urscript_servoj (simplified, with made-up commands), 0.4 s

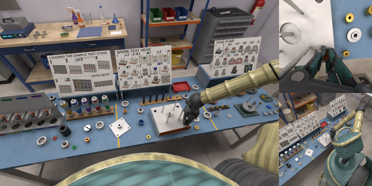R joints 126 64 5 123 -108 -40 84, 475 -464 86, 0 -1 -100, -46 -89 1, 13. Torso joints 839. Head -16 48. Camera 126 -23 886, 64 -19 -74, -28 -96 0
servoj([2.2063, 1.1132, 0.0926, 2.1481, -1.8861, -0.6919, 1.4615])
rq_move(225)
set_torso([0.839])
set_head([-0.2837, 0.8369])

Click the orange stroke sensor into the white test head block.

servoj([2.1786, 1.1086, 0.1052, 2.1369, -1.8901, -0.6788, 1.4655])
rq_move(237)
